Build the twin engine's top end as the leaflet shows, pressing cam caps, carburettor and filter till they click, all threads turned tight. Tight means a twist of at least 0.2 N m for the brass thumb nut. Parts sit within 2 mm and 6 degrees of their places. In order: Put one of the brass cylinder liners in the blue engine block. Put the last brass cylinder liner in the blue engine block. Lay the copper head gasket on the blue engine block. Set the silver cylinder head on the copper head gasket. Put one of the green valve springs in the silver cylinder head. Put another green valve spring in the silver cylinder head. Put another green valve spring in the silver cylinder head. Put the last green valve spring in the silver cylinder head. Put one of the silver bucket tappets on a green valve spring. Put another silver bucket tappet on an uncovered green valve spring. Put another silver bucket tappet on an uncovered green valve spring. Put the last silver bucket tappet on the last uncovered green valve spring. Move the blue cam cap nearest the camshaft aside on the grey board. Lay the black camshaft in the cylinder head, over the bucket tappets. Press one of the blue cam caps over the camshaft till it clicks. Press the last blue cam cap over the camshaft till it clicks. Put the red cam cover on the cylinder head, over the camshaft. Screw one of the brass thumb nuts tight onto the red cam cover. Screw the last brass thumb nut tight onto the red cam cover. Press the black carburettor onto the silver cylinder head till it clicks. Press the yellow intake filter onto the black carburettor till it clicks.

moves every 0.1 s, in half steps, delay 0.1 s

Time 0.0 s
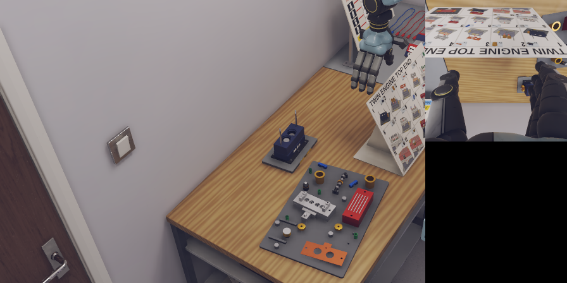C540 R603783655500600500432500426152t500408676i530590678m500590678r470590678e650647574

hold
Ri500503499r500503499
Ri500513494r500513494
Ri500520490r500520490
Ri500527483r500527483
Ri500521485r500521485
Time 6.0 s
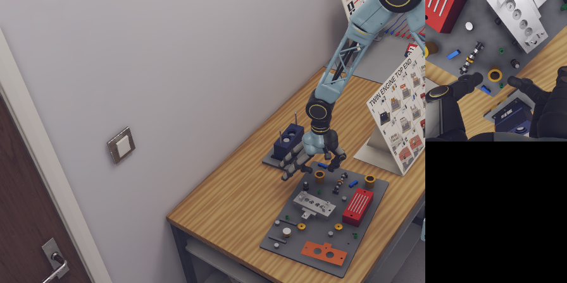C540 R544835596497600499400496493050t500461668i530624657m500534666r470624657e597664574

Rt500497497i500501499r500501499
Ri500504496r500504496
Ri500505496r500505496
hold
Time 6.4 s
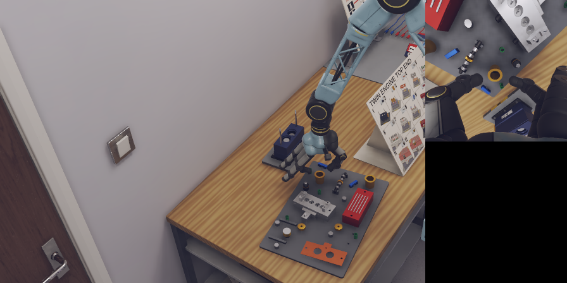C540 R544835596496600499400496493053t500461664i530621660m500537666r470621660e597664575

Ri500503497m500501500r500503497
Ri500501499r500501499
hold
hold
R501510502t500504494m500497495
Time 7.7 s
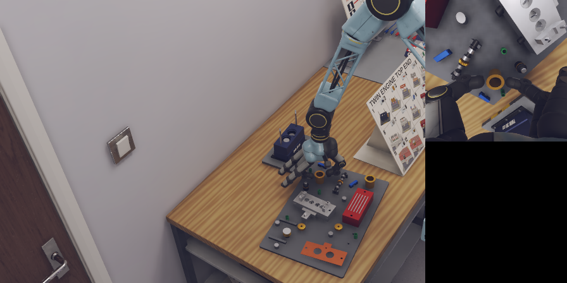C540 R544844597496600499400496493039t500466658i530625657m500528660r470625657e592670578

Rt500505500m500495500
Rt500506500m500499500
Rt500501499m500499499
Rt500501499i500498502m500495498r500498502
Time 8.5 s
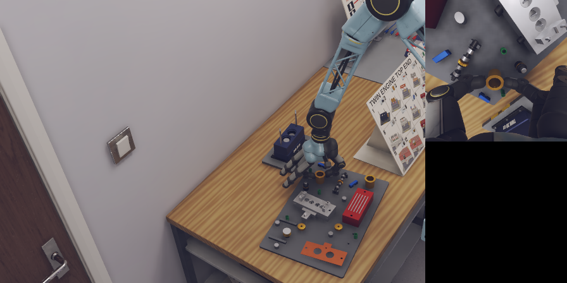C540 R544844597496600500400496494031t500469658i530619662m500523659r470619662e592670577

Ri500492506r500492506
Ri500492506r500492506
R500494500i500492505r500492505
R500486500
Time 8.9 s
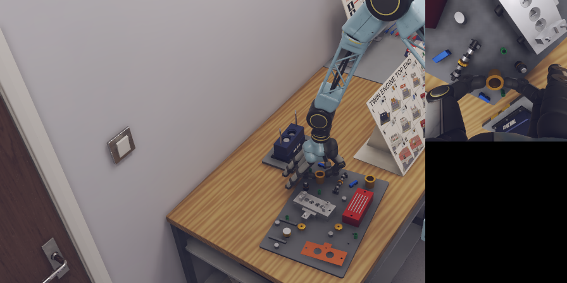C540 R544844597496600500400496494031t500469658i530610669m500523659r470610669e592670577

R500470500
R501452502i500496502r500496502
R498426505500506500500i500495503r500495503
R495402512500518500500
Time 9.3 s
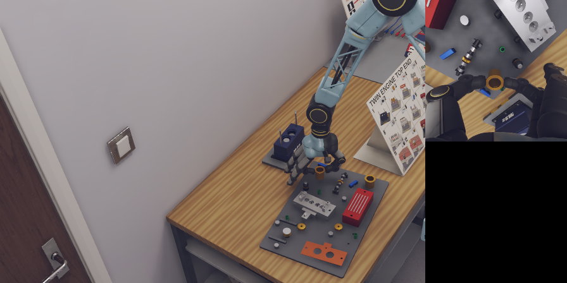C540 R544837597496600500400496494031t500469658i530603672m500523659r470603672e595667576

R488386527499528498500t500505498i500496502r500496502
R482378546499534498500
R471384571499536498500
R463400594500536500500i500498500r500498500
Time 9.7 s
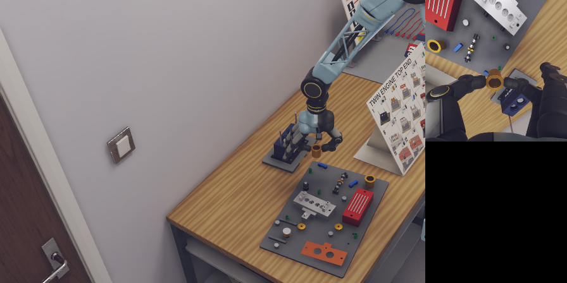C540 R542814604496600501401496514031t500469658i530598675m500523660r470598675e605655568

R454434615500536500500
R450470629499536498500i500497501r500497501
R449508630499538498500
R450542624500538500500
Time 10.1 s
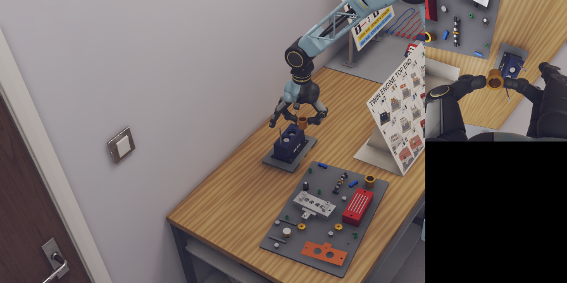C540 R533802626497600501408497538031t500469658i530596676m500523660r470596676e605657570

R462562599503530501500
R476562564503520501500
R489548529504510503500
R497530511
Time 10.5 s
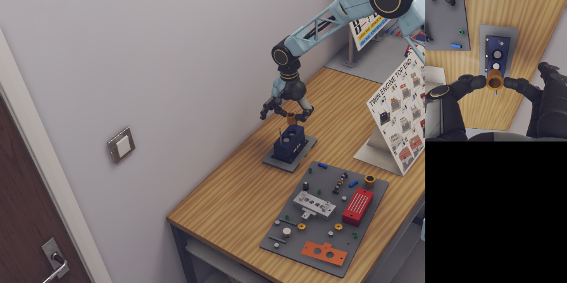C540 R526813644498600501417497555031t500469658i530595676m500523660r470595676e595671582

R499518503
R500508500
hold
hold
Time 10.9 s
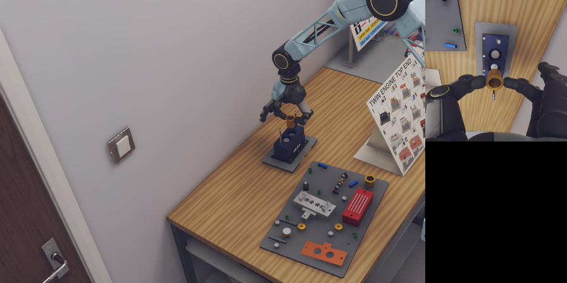C540 R526817645497600502417496555031t500469658i530595676m500523660r470595676e594674583

hold
hold
hold
hold
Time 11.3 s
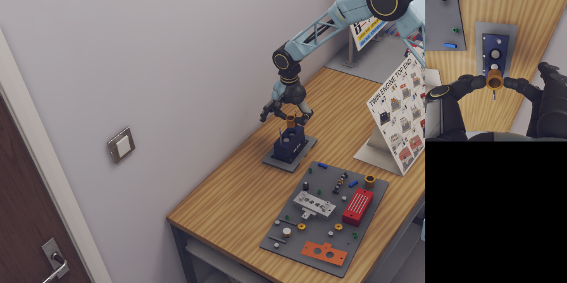C540 R526817645497600503417496555031t500469658i530595676m500523660r470595676e594674583

R500512500502500499500
R499526503503500496500
R499538503503500496500
R499540503
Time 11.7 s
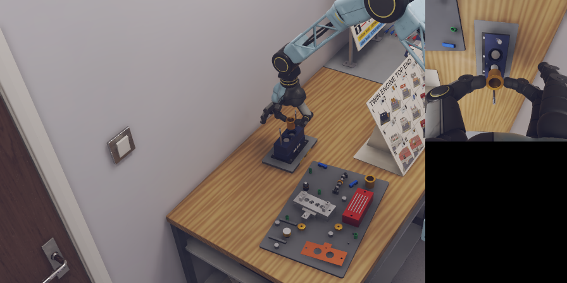C540 R525820645498600504417496555031t500469658i530595676m500523660r470595676e592675583

R503532501502500499500
R502522499
R499516498
R499516498
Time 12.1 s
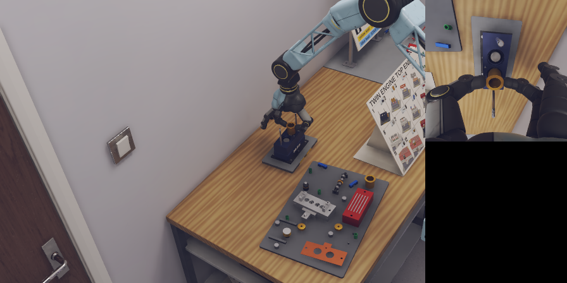C540 R526826645499600504417497555031t500469658i530595676m500523660r470595676e589679585

R500516500
R502516499
R500514500
R500510500
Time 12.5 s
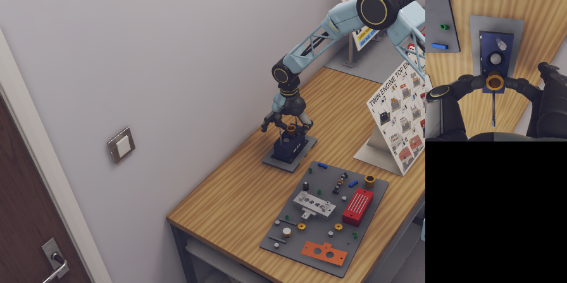C540 R526829645499600504417497555031t500469657i530595676m500523660r470595676e588680585

hold
hold
hold
Rt500503499m500496499
R500498500t500500499m500499500
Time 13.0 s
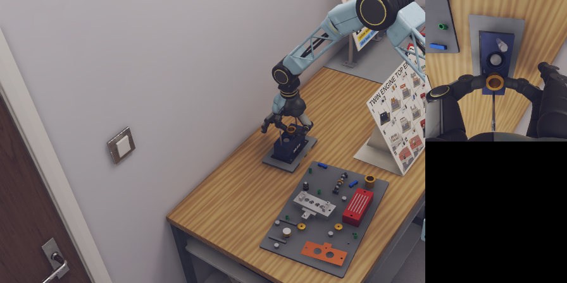C540 R526830645499600504417496555031t500469657i530595676m500523660r470595676e588681586

Rt500499500m500501500
R500494500t500499500
R502488499t500499500m500501499
R502480499t500498500i500502499m500501499r500502499
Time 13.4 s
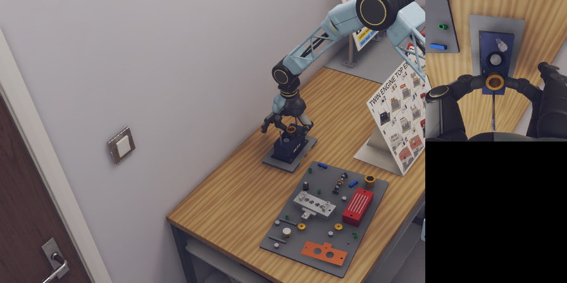C540 R526830645499600504417496555034t500468657i530595676m500525660r470595676e588681586

R502466499t500496500i500515492m500507500r500515492
R504452495t500493504i500520489m500510501r500520489
R515440485t500492508i500520488m500512507r500520488
R528438473t500495506i500515489r500515489
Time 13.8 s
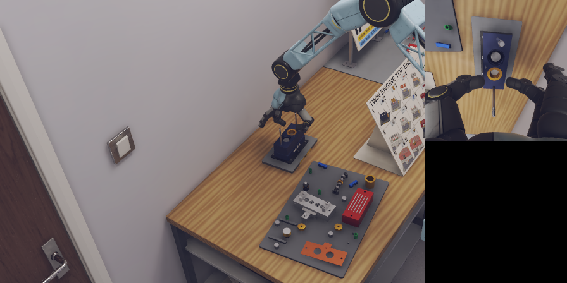C540 R526824645498600505417496555042t500465658i530608670m500531660r470608670e590677584

R551442451t500497503i500510492r500510492
R571450430498502501500
R588468412i500505496r500505496
R596486405
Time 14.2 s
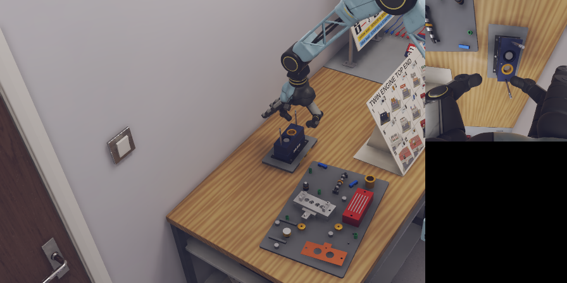C540 R535813636498600505417496556057t500459665i530622659m500539666r470622659e598664575

R598506404497500499500
R596516405
R596526405497502499500i500502498r500502498
R594534406
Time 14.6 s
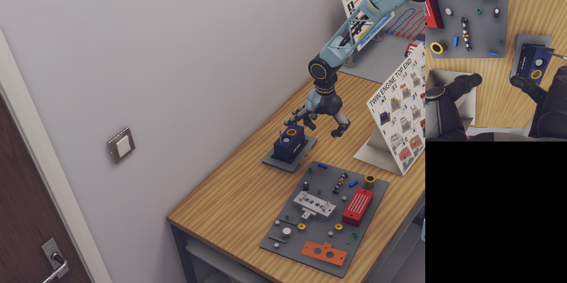C540 R554812617497600504417495556057t500459664i530623658m500539667r470623658e608652565

R592542407497502499500
R590550411
R586562415497500499500
R576568423497500499500
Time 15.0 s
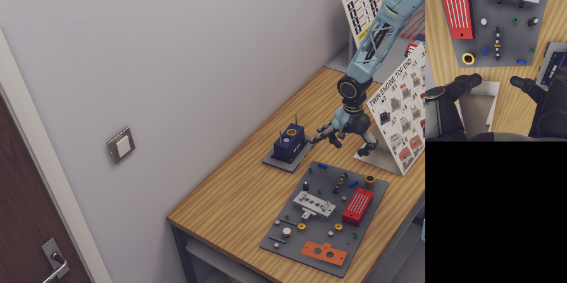C540 R572820598497600504418495557057t500459664i530623659m500539667r470623659e612648560

R554562445
R533550468
R514532488
R504518495
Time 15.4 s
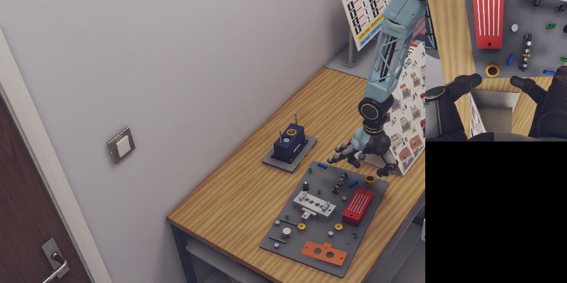C540 R584833586497600503418496557057t500459664i530623659m500539667r470623659e608652564

R500506500
R500504500
hold
hold
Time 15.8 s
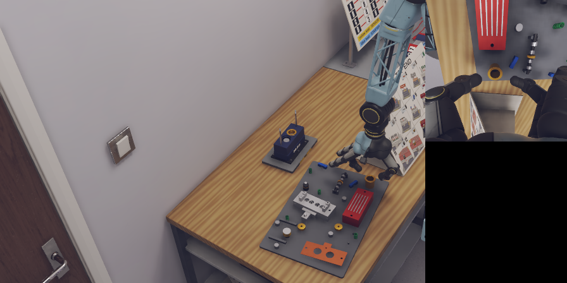C540 R585835586497600503418496557057t500459664i530623659m500539667r470623659e606654566

hold
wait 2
R500510500t500504495i500502498m500496495r500502498
R500520500t500505494m500495494
R500530500m500495495
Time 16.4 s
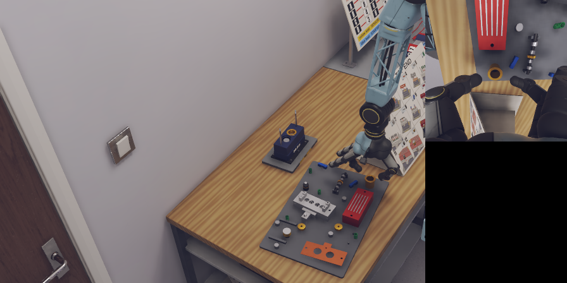C540 R585836586497600503418496557054t500460663i530623659m500538665r470623659e605654566

R500534500m500496498
R499530498t500501499m500496499
R500522500t500501500m500495499
R500512500t500502501m500495500
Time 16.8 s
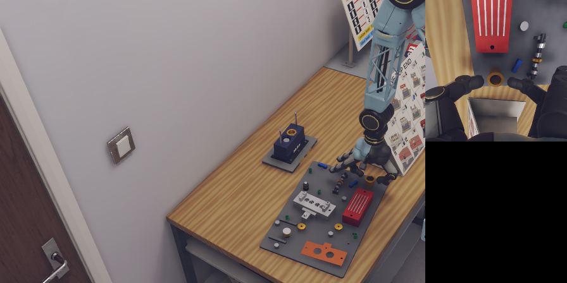C540 R585842586497600502418496557044t500464657i530622660m500532660r470622660e600659570

R500508500t500503501m500495500
R500504500m500495500
Rt500505500m500495500
Rt500506500m500499500
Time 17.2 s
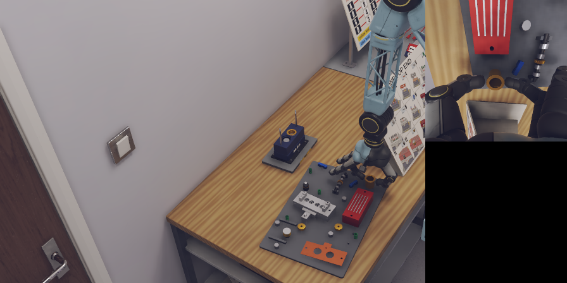C540 R584844586497600503418496557036t500467658i530622660m500526660r470622660e599661571

Rt500502500m500501500
Rt500501499i500502498m500496498r500502498
Rt500502498i500499501m500492496r500499501
Rt500503498i500495504m500490496r500495504
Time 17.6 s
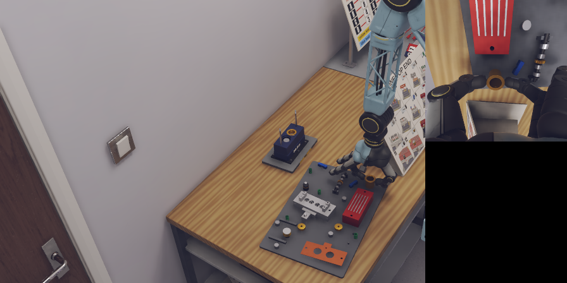C540 R585844586497600503418496557033t500469658i530622660m500526660r470622660e599661571

Rt500504498i500492506r500492506
Rt500505498i500491506r500491506
Ri500492506r500492506
Ri500492505r500492505
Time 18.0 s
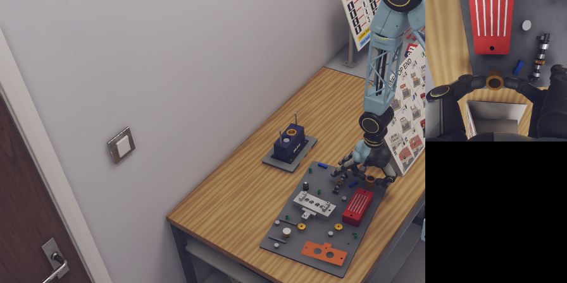C540 R585844586497600503418496557031t500469658i530613666m500523659r470613666e599661571

R500494500i500492505r500492505
R500486500
R498472501i500494503r500494503
R497456502
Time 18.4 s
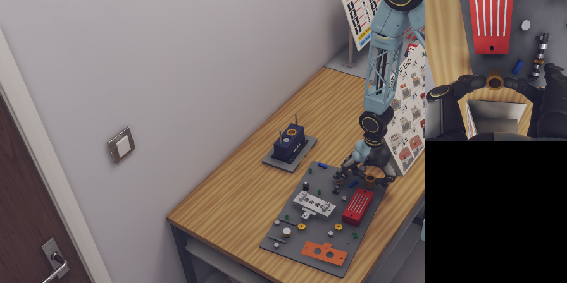C540 R584843586497600503418496557031t500469658i530604672m500523659r470604672e599660570

R486436512i500495502r500495502
R473418522i500496502r500496502
R453410538i500495502r500495502
R433410551
